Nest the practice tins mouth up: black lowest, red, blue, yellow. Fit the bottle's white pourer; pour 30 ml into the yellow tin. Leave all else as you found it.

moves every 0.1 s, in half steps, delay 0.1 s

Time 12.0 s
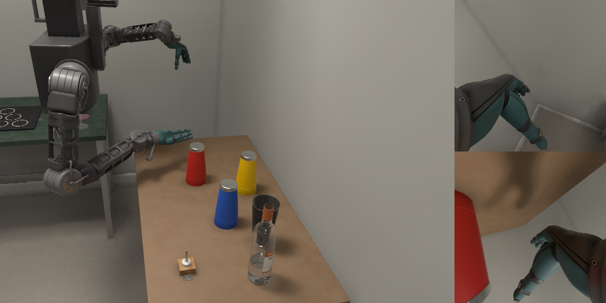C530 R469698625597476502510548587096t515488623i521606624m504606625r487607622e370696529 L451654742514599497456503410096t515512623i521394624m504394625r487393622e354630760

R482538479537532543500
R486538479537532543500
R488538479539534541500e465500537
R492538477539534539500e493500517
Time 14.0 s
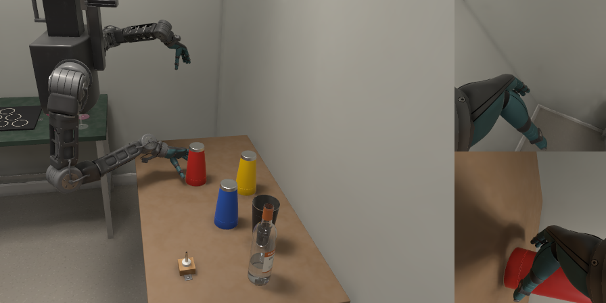C530 R476728603570558458551500586096t515488623i521606624m504606625r487607622e367698538 L451654742514599497456503410096t515512623i521394624m504394625r487393622e354630760

R523518486
hold
hold
hold
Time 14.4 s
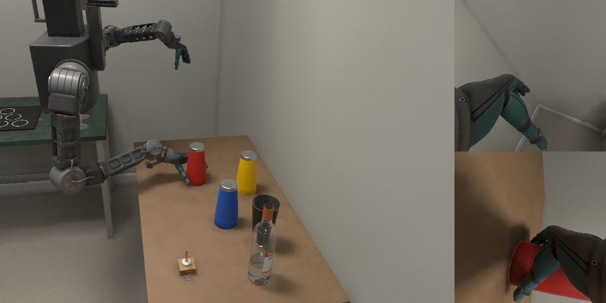C530 R480731601571558459551500586096t515488623i521606624m504606625r487607622e371698537 L451654742514599497456503410096t515512623i521394624m504394625r487393622e354630760

Rt500505501i500495501m500495500r500495500
hold
R500502500t500505501i500493501m500495500r500495500
Rt500506500i500494500m500495500r500495500
Rt500502500m500495500r500495500
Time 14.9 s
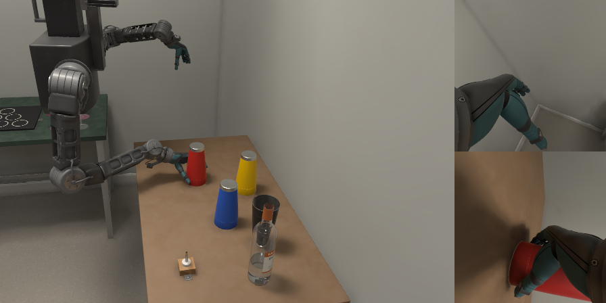C530 R480731601571558459551500586093t515493624i521600625m504601625r488602622e371698537 L451654742514599497456503410096t515512623i521394624m504394625r487393622e354630760

Ri500496500m500495500r500495500
Ri500501500m500495500r500495500
Ri500501500m500495500r500495500
Rm500495500r500495500
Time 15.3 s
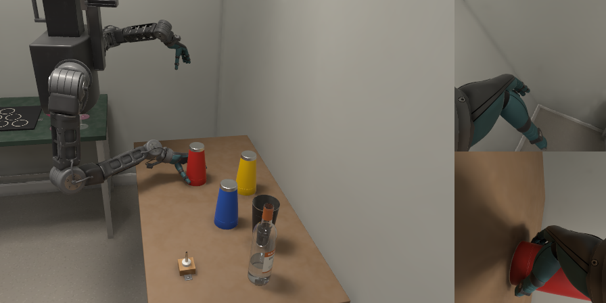C530 R480732601570558459551500586087t515493624i521596625m504595625r488595622e371698537 L451654742514599497456503410096t515512623i521394624m504394625r487393622e354630760

Rt500510502i500495501m500498500
Rt500524502i500487501m500495500
Rt501537500i499481501m500492500r500495500
Rt502539499i499480501m500489500r500494500
